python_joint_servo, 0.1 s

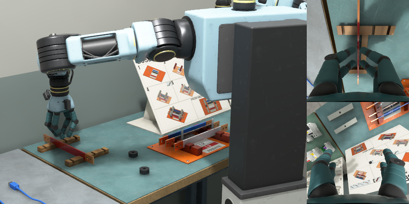R joints 95 39 -82 87 94 -102 -41, 519 -179 1139, 0 0 -100, 0 100 0, 112, tips 19 -66 131, 19 66 131, -19 66 131, -19 -66 131. L joints 50 84 -70 99 -97 71 -51, 405 459 920, 0 0 -100, 41 -91 0, 9, tips 19 12 131, 19 -12 131, -19 -13 131, -19 13 131. Torso joints 784. Base. Camera -1163 702 1511, 90 -32 -30, -34 -94 0
right.servo_j([1.666, 0.676, -1.432, 1.520, 1.635, -1.773, -0.715])
right.gripper.move(0.112)
right.move_thumb(0.019, -0.066, 0.131)
right.move_index(0.019, 0.066, 0.131)
right.move_middle(-0.019, 0.066, 0.131)
right.move_ring(-0.019, -0.066, 0.131)
left.servo_j([0.872, 1.466, -1.222, 1.722, -1.696, 1.237, -0.888])
left.gripper.move(0.009)
left.move_thumb(0.019, 0.012, 0.131)
left.move_index(0.019, -0.012, 0.131)
left.move_middle(-0.019, -0.013, 0.131)
left.move_ring(-0.019, 0.013, 0.131)
torso.move(0.784)
base.move(0.000, 0.000, 0.000)

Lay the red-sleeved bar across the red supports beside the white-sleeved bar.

left.servo_j([0.866, 1.458, -1.228, 1.715, -1.702, 1.226, -0.886])
left.gripper.move(0.010)
left.move_thumb(0.019, 0.014, 0.131)
left.move_index(0.019, -0.013, 0.131)
left.move_middle(-0.019, -0.014, 0.131)
left.move_ring(-0.019, 0.014, 0.131)
